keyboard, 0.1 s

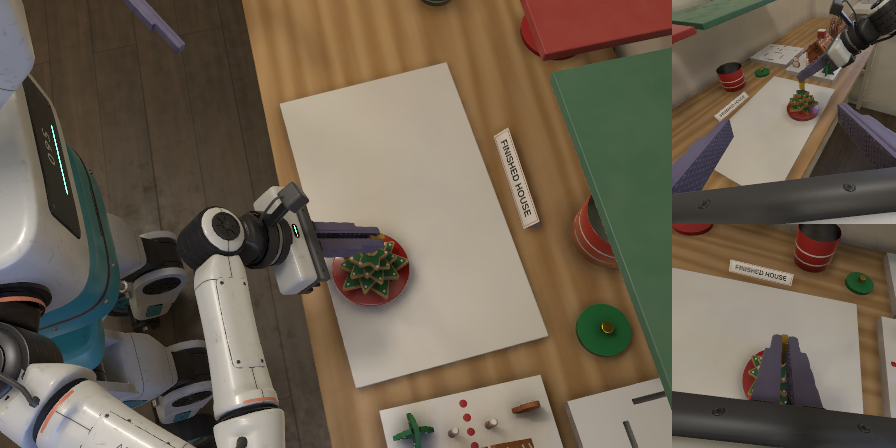R 9 950 339, 70 67 23, 31 0 -95, 7. L -195 806 617, 66 40 -63, -68 -4 -73, 128. Base. Camera 1964, -4 93 36, 100 4 0

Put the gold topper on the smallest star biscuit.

R> f4 x1
